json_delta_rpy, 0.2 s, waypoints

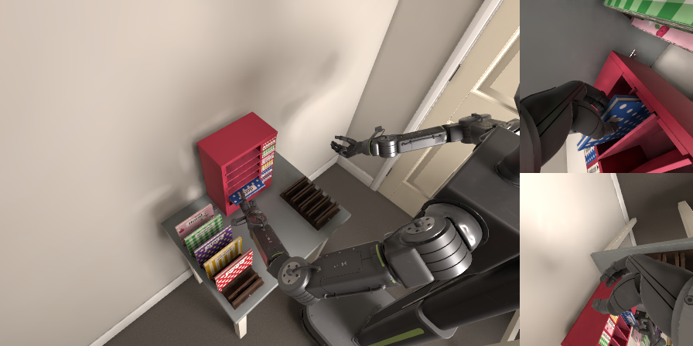R 525 -179 232, 89 42 14, 15 0 -99, 29, tips 13 18 105, 20 61 106, 5 60 105, -8 33 55, -18 32 50. L 625 237 115, 91 -40 12, -8 11 99, 10, tips 13 -24 105, 24 -47 104, 7 -48 105, -8 -34 48, -17 -32 45. Base. Camera 147 619 1076, 43 -42 -80, -67 -75 4

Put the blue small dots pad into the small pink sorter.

{"right": {"position": {"x": -0.1, "y": 0.2, "z": 0.1}, "grip": 0.37, "thumb": {"thumb_x": 0.1, "thumb_y": 0.3, "thumb_z": -0.5}, "index": {"index_x": -0.1, "index_y": -0.2, "index_z": 0.0}, "middle": {"middle_x": -0.2, "middle_y": 1.0, "middle_z": 0.0}, "little": {"little_x": 0.1, "little_y": -0.1, "little_z": 0.0}}, "left": {"position": {"x": -13.7, "y": -7.9, "z": 0.0}, "rotation": {"roll": 0.1, "pitch": 0.2, "yaw": -0.4}, "grip": 0.39, "thumb": {"thumb_x": 0.0, "thumb_y": 7.6, "thumb_z": -0.3}, "index": {"index_x": -1.6, "index_y": -15.2, "index_z": 0.2}, "middle": {"middle_x": -0.5, "middle_y": -15.4, "middle_z": 0.0}, "ring": {"ring_x": 0.0, "ring_y": 0.5, "ring_z": 3.1}, "little": {"little_x": 0.0, "little_y": -0.5, "little_z": 2.1}}, "base": {"forward": -0.1, "left": 0.5, "turn_left": 0.0}}
